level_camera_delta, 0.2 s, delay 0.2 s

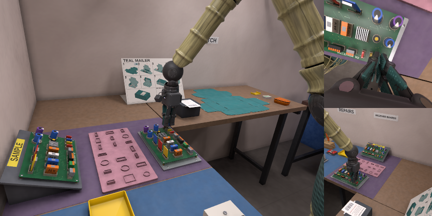R 54 389 823, -1 100 0, -42 -1 91, 4. Base. Camera 448, 2 37 93, 100 -6 0

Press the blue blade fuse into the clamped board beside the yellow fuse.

R499507499500500500496 B500500500
